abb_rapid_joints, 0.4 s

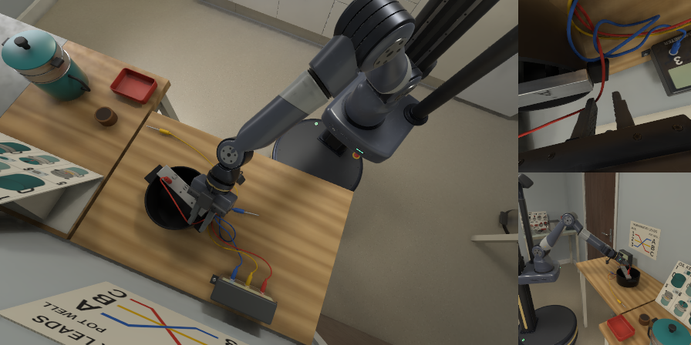R joints 18 50 74 75 21 -91, 733 -132 117, 79 12 -61, -15 99 -1, 26. Torso joints 498. Base. Camera 696 -11 751, -27 -14 -95, -67 74 7
MoveAbsJ [17.8,50.4,74.2,75.4,21.5,-91.4], vmax, fine, tool0;
g_MoveTo 25.7;
Set_torso [497.7];
Set_base [0.0,0.0,0.0];

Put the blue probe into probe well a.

MoveAbsJ [18.3,43.0,80.6,72.9,22.2,-89.1], vmax, fine, tool0;
Set_base [0.1,0.0,0.0];
